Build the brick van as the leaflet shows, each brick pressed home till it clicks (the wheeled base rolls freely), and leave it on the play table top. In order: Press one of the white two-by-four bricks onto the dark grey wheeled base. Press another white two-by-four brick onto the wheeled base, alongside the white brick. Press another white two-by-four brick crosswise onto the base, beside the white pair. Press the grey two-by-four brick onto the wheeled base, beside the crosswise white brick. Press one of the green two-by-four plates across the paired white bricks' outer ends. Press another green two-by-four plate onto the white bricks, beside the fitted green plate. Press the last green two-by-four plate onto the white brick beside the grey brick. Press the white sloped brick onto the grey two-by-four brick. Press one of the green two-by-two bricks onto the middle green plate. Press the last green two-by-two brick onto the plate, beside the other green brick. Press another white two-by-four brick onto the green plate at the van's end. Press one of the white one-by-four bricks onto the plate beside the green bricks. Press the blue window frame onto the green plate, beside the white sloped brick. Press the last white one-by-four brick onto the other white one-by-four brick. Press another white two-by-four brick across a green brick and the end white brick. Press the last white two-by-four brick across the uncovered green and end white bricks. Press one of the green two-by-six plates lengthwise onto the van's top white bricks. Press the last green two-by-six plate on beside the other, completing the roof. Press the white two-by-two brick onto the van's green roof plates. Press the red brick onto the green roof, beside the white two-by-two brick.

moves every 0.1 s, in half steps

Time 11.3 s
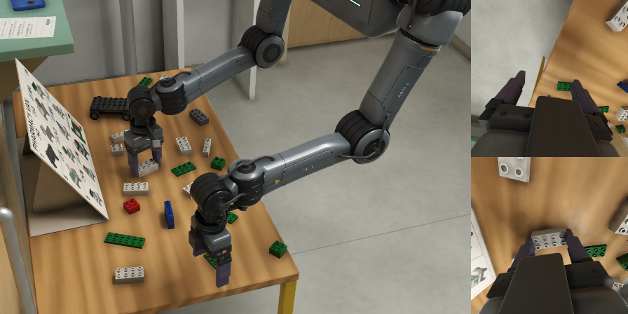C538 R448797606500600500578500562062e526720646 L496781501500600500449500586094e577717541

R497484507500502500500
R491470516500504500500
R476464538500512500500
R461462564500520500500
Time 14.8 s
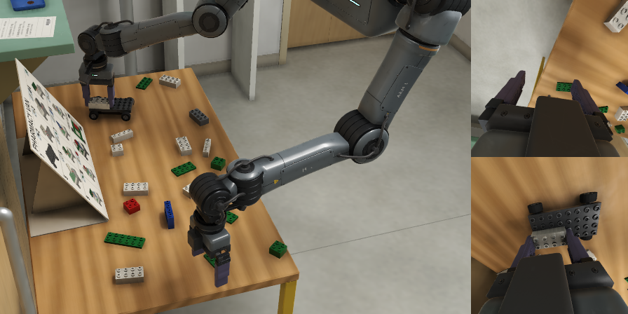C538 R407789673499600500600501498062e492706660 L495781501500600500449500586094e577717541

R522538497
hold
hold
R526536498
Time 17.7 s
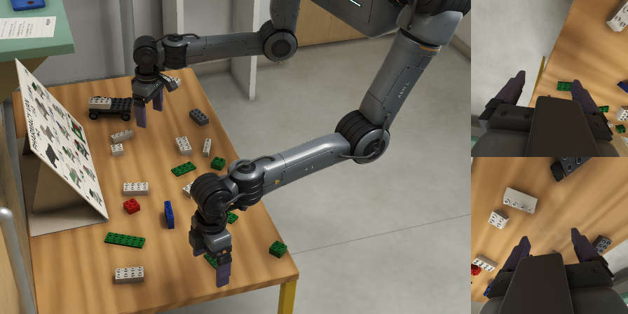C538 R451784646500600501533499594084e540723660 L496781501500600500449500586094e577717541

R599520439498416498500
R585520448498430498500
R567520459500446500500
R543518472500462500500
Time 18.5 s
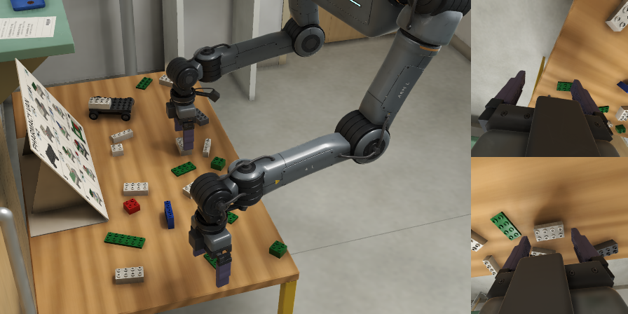C538 R473790633500600500468500595084e556722666 L496781501500600500449500586094e577717541

hold
hold
hold
hold
hold
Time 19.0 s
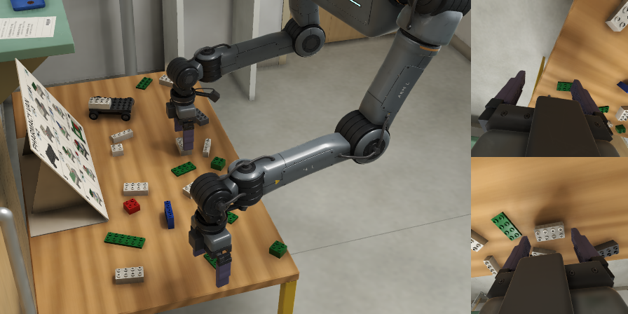C538 R473790632500600500469500595084e556722666 L496781501500600500449500586094e577717541

R500510500
R500520502
R498526502
R500528500e486502511
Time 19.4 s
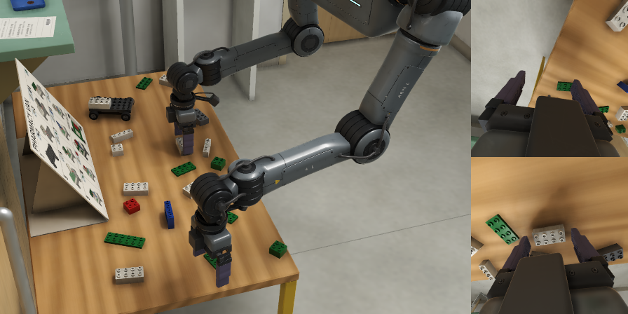C538 R473795633500600500469500595084e555722666 L496781501500600500449500586094e577717541

R500520500e488502511
R500510502500500500465e495500503
R500504500e500500498
R502502498
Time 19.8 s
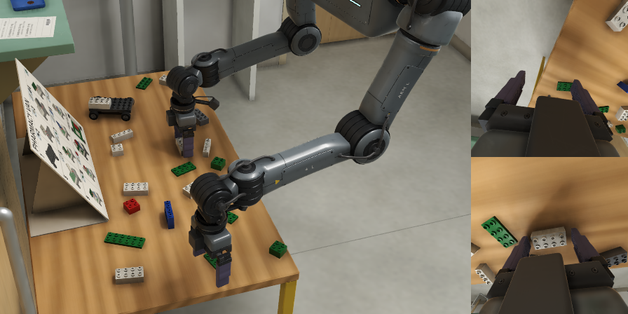C538 R473797633500600500469500595084e554722668 L496781501500600500449500586094e577717541

hold
hold
hold
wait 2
R498498500
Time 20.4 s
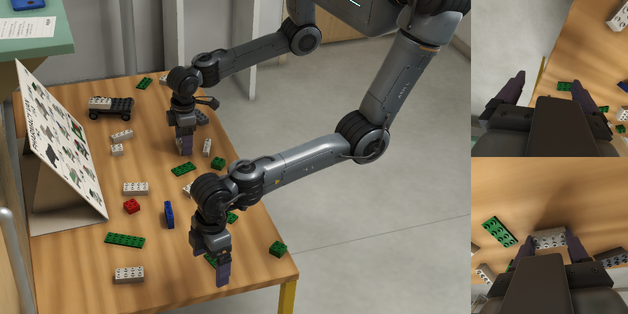C538 R473797633500600500469500595062e554722668 L496781501500600500449500586094e577717541

R493486506500498500500
R484472512500492500500
R463466527500480500500
R437464547500466500500
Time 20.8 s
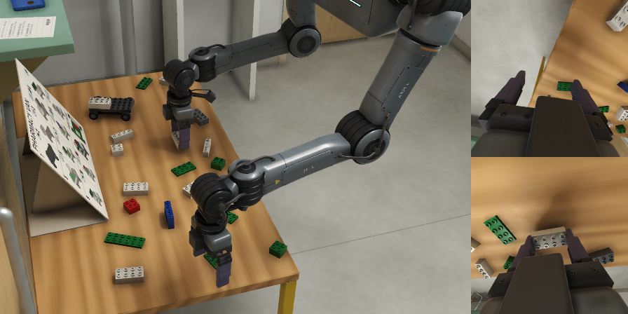C538 R471793635500600500464500593062e553723665 L496781501500600500449500586094e577717541

R412464565502454500500
R398466576502446500500
R392470583500444500500
R392474583500442500500
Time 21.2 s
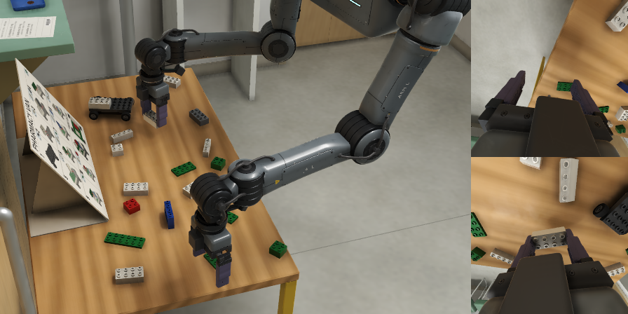C538 R451785649500600500433500574062e534723659 L496781501500600500449500586094e577717541

R392476583502442502500
R393480581500442502500
R395488581500444500500
R400494575500446500500
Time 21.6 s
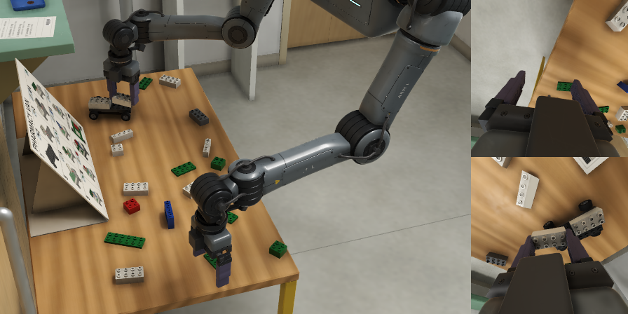C538 R424781669501600500405501533062e508716668 L496781501500600500449500586094e577717541

R416498564500454502500
R435502549500466502500
R460508531500478500500
R478508519500486500500
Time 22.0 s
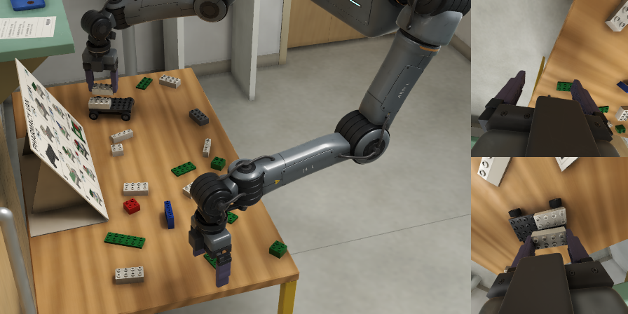C538 R409781681500600500400500506062e491703679 L496781501500600500449500586094e577717541

R490506508
hold
R500502500
hold
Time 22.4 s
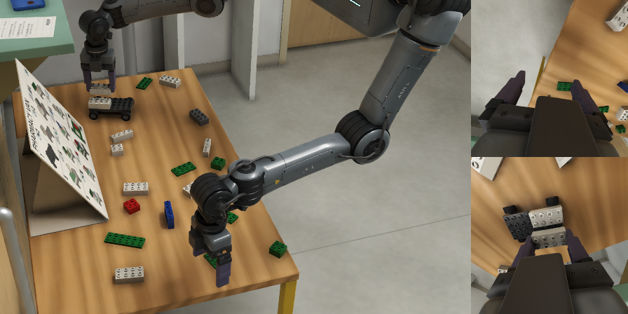C538 R407782682500600500400500503062e489701680 L496781501500600500449500586094e577717541

hold
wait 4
R500502498
R500504498
R500512498
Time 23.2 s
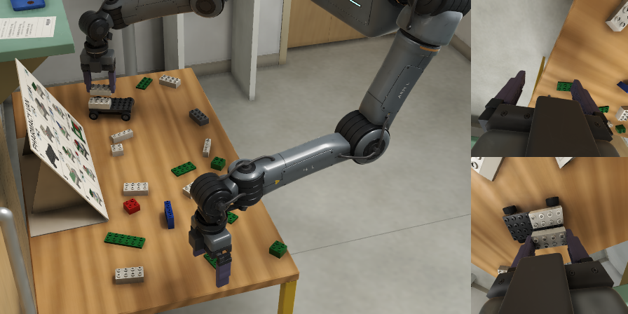C538 R407782682500600500400500503062e489701680 L496781501500600500449500586094e577717541

R498518498
R498516498
R500514500
R502512500
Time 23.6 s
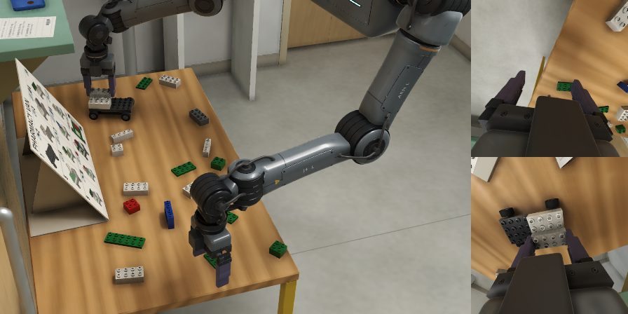C538 R407785682500600500400500503062e488700680 L496781501500600500449500586094e577717541

R502512498
R499510496
R499510496
R503514497
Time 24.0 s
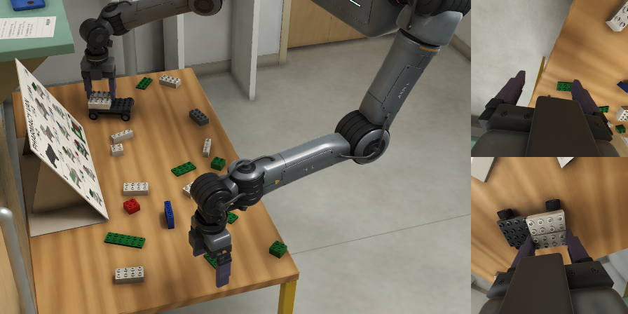C538 R407788681500600500400500503062e487699679 L496781501500600500449500586094e577717541

R509520496
R518532496
R525540494
R523538495
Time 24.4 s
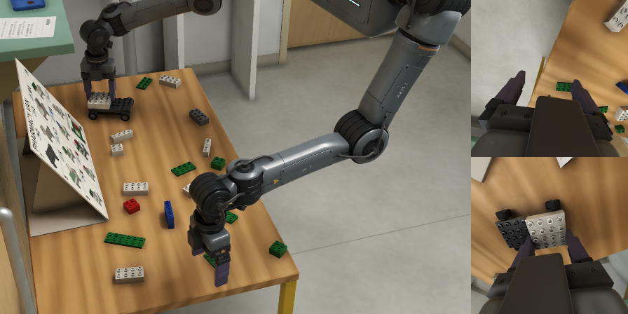C538 R407789681499600500400500503062e487700679 L495781501500600500449500586094e577717541

hold
hold
R527538494
hold
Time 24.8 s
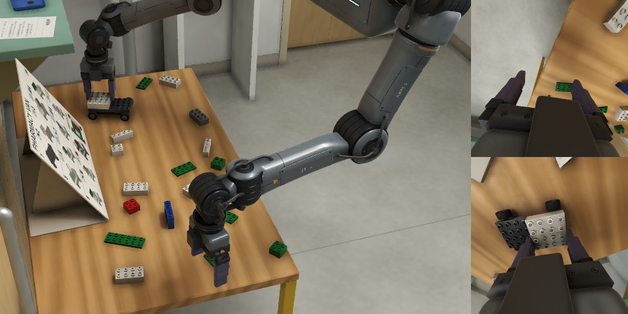C538 R406789681499600500400499503062e488700679 L495781501500600500449500586094e577717541

hold
R514520497
R502504498
R503488495500498498500
